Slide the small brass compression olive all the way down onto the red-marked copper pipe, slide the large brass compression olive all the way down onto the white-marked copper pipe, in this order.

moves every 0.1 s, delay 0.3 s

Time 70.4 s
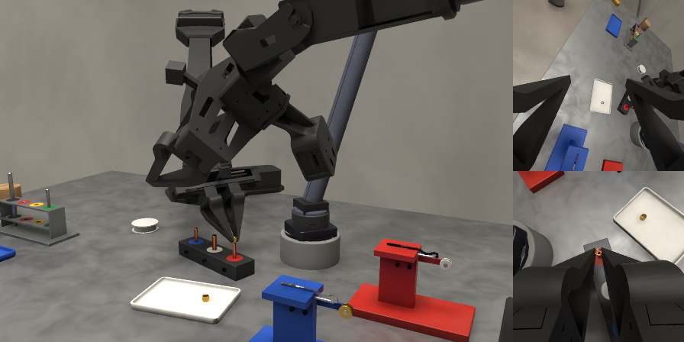C513 R492567426532581451414503449007 L477526369438565544525464590066

R500497497502498504500
hold
hold
hold
R500500497
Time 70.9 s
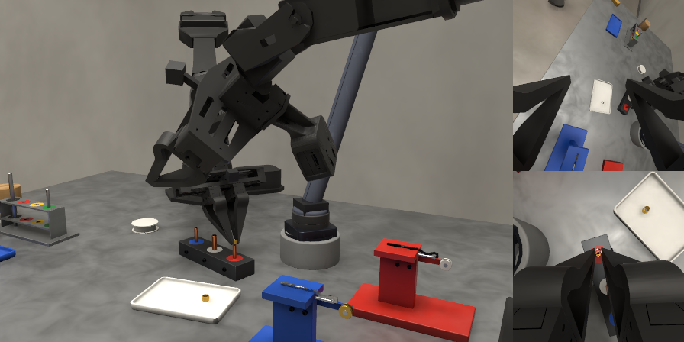C513 R492568426523590462415500448007 L477526369438565544525464590066

R500503498498500500500
R500507498
R500511499
R499513500
R498514501
R498511501
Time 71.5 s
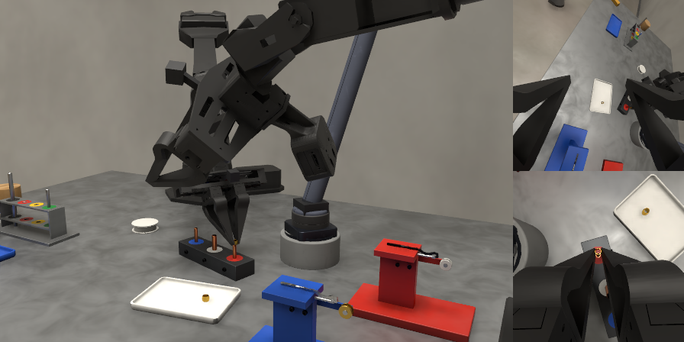C513 R492568425523589461415499447007 L477526369438565544525464590066

hold
hold
hold
hold
R500491496498500500500
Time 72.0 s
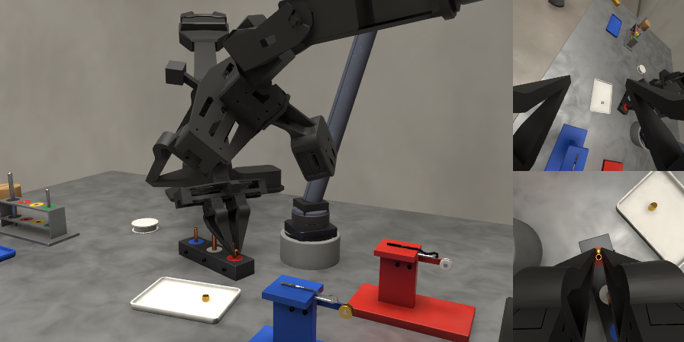C513 R492572426523589461415499447007 L477526369438565544525464590066

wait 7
R500491496498500500511
hold
hold
hold
hold
hold
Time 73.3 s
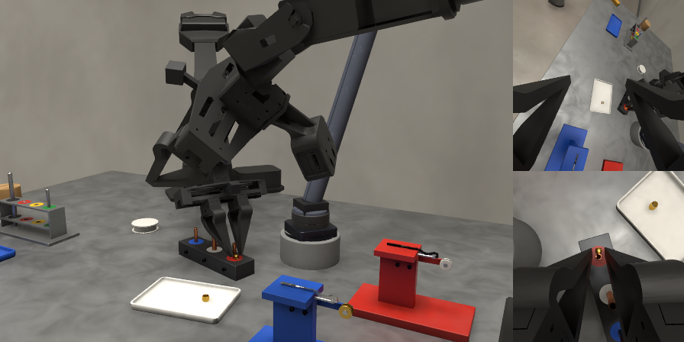C513 R492572426523589461415499447018 L477526369438565544525464590066

hold
hold
hold
R500474495497500500500
R498459493496500500500
R495453486498502501500
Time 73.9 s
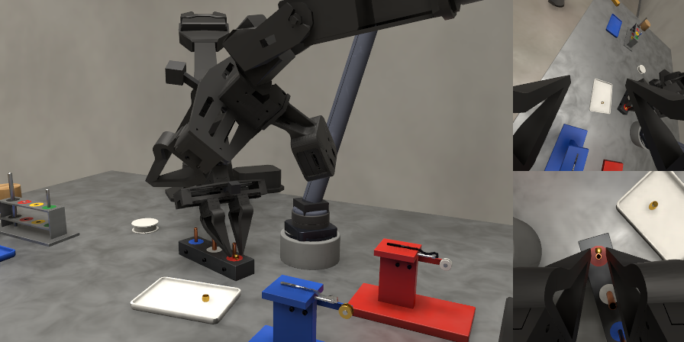C513 R492572426523589461415499447018 L477526369438565544525464590066

R490455477502504502503
R482464464507508503500
R476475454511510505500
R472493451511511506500
R473506453509510507500
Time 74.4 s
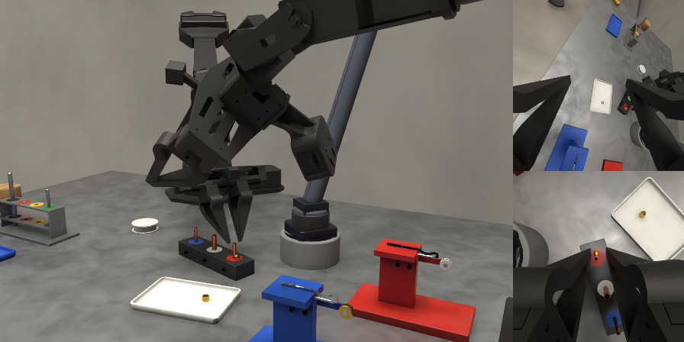C513 R491565424522590463414500449020 L477526369438565544525464590066

R478514462505507505500
R485515472
R491508482
hold
R497494493498500501500
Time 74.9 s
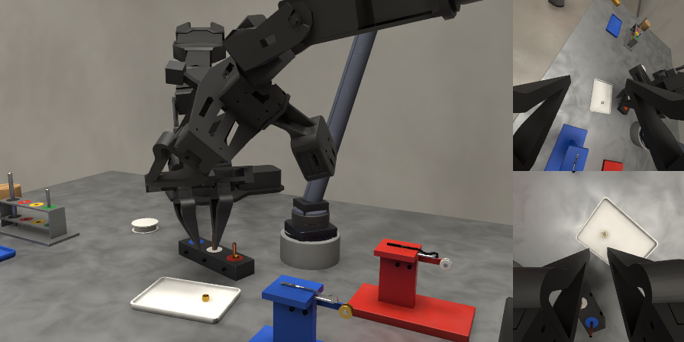C513 R482565406510596476408500461021 L477526369438565544525464590066

R499492495
hold
R500492496
hold
hold
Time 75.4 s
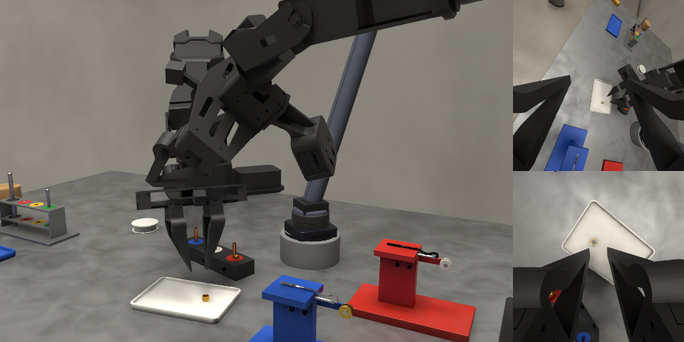C513 R480568404509597476408500462021 L477526369438565544525464590066

R507502493
R513512491
R515520492499499499500
R513521495
R508512497
R503505497498500500500
hold
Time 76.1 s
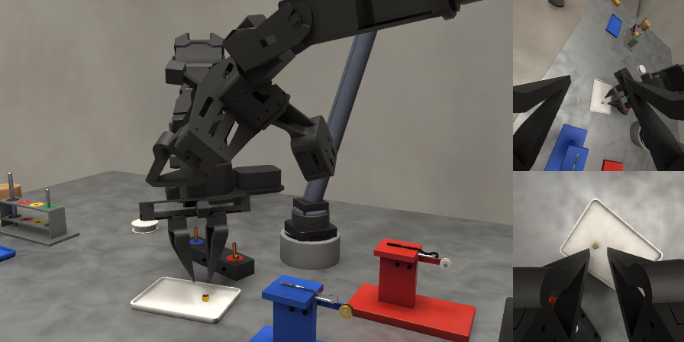C513 R482573403509597477407500462021 L477526369438565544525464590066

R501497498499500500500
hold
R502495498
hold
hold
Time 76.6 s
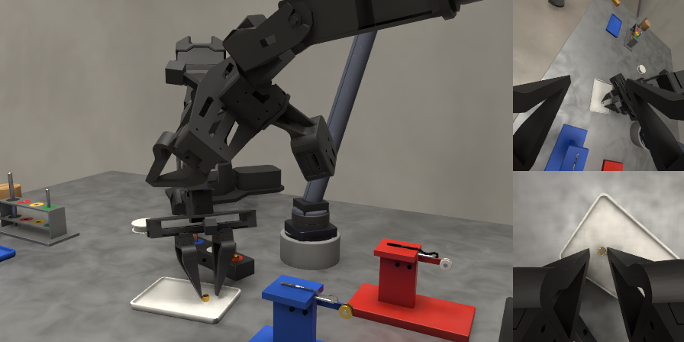C513 R483577403509597477408500462021 L477526369438565544525464590066

R500479495497500500500
R499468493495501500500
R498478493496501500500
R498493493497501500500
R498497494
hold
R498497495498500500500
hold
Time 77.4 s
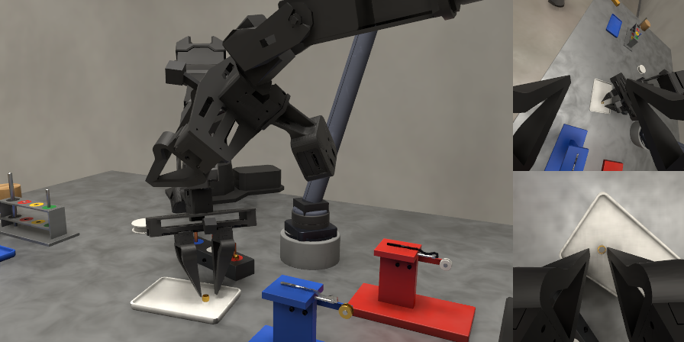C513 R483577403509597478408500462021 L477526369438566544525464590066

hold
hold
hold
R498494495
R498496495498500499494
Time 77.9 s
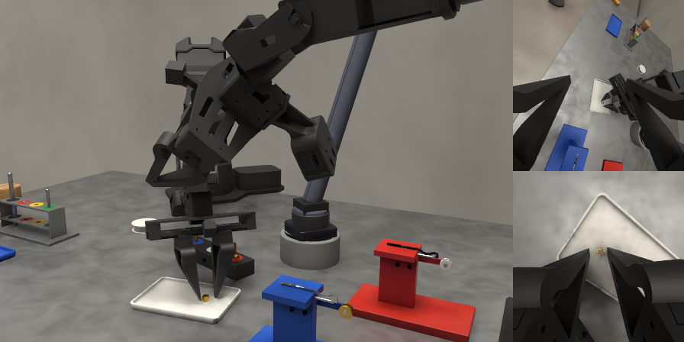C513 R483578402509597477408500462021 L477526369438566544525464590066

R497496494
hold
R496496495498501500500
R496496495498501500485
hold
R496496496
hold
